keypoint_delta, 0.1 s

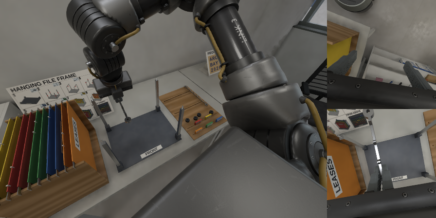R -180 339 372, -16 94 30, 88 0 48, 5. L -569 339 -70, 0 100 0, -79 0 -62, 110. Base. Head -38 47. Camera 641, 0 73 68, 100 0 0

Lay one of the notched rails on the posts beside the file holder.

R453500469504500502495500498 L500500500500500500500500500
